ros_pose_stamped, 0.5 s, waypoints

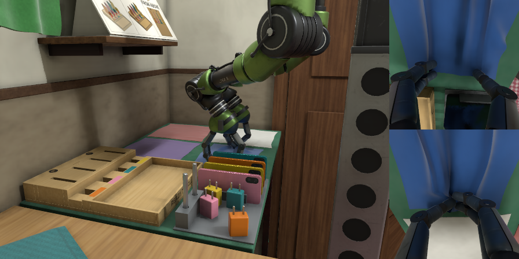R 290 -118 17, 0 0 -100, 99 16 0, 0, tips 0 -5 141, 12 5 144, -12 7 145. L 264 75 27, -1 0 -100, -99 -16 0, 68, tips 0 44 146, 12 -40 147, -12 -40 147. Base. Camera -75 903 350, 45 -86 -25, -88 -47 -1
right_pose: {position: {x: 0.2903, y: -0.1182, z: 0.0168}, orientation: {x: 0.647, y: 0.762, z: -0.001, w: 0.001}}
right_gripper: {position: 0.0000}
right_thumb: {thumb_x: 0.0000, thumb_y: -0.0051, thumb_z: 0.1408}
right_index: {index_x: 0.0115, index_y: 0.0054, index_z: 0.1440}
right_middle: {middle_x: -0.0115, middle_y: 0.0071, middle_z: 0.1447}
left_pose: {position: {x: 0.2643, y: 0.0753, z: 0.0273}, orientation: {x: 0.763, y: -0.647, z: -0.002, w: 0.001}}
left_gripper: {position: 0.0677}
left_thumb: {thumb_x: 0.0000, thumb_y: 0.0444, thumb_z: 0.1459}
left_index: {index_x: 0.0115, index_y: -0.0403, index_z: 0.1471}
left_middle: {middle_x: -0.0115, middle_y: -0.0404, middle_z: 0.1471}
base: {forward: 0.0000, left: 0.0000, turn_left: 0.000}

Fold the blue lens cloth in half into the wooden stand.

right_pose: {position: {x: 0.2900, y: -0.1182, z: 0.0141}, orientation: {x: 0.648, y: 0.762, z: 0.002, w: 0.002}}
right_thumb: {thumb_x: 0.0000, thumb_y: 0.0107, thumb_z: 0.1324}
right_index: {index_x: 0.0115, index_y: -0.0084, index_z: 0.1368}
right_middle: {middle_x: -0.0115, middle_y: -0.0089, middle_z: 0.1366}
left_pose: {position: {x: 0.2740, y: 0.0750, z: 0.0205}, orientation: {x: 0.763, y: -0.647, z: 0.002, w: -0.001}}
left_gripper: {position: 0.0628}
left_thumb: {thumb_x: 0.0000, thumb_y: 0.0402, thumb_z: 0.1459}
left_index: {index_x: 0.0115, index_y: -0.0395, index_z: 0.1472}
left_middle: {middle_x: -0.0115, middle_y: -0.0389, middle_z: 0.1470}
base: {forward: 0.0000, left: 0.0001, turn_left: 0.001}
